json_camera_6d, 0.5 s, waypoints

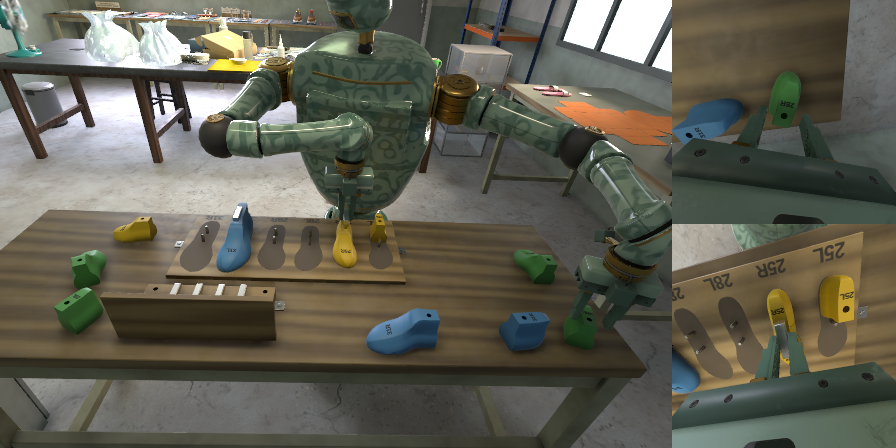R 26 -24 899, -4 82 57, 100 3 4, 13. L 490 178 691, -4 82 57, 93 25 -28, 46. Base. Camera 590, 5 -82 -57
{"right": {"position": [0.026, -0.024, 0.899], "rotation": [-0.015, -0.572, 0.820, 0.999, 0.026, 0.036], "gripper": 0.013}, "left": {"position": [0.490, 0.178, 0.691], "rotation": [0.369, -0.518, 0.772, 0.928, 0.246, -0.279], "gripper": 0.046}, "base": [0.000, 0.000, 0.000]}

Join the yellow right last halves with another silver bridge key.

{"right": {"position": [0.026, -0.014, 0.907], "rotation": [-0.015, -0.572, 0.820, 0.999, 0.025, 0.036], "gripper": 0.000}, "left": {"position": [0.489, 0.188, 0.698], "rotation": [0.369, -0.517, 0.772, 0.928, 0.246, -0.279], "gripper": 0.046}, "base": [0.000, 0.000, 0.000]}
